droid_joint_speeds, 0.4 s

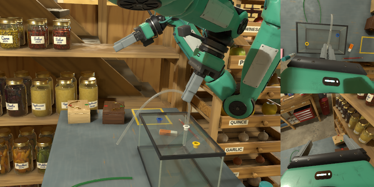R joints 7 17 18 131 -148 82 -5, 564 -365 292, 85 14 -51, 13 -99 -5, 110. L joints 86 -10 -104 114 64 -95 134, 348 -134 204, 38 6 -92, 13 -99 -1, 5. Torso joints 762. Camera 438 537 414, 5 -95 -30, -100 -6 5

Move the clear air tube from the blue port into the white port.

[0.00, 0.00, 0.00, 0.00, 0.00, 0.00, 0.00, 0.00, -0.18, 0.08, -0.12, -0.14, -0.09, 0.21, -0.15, 1.00, 0.000]
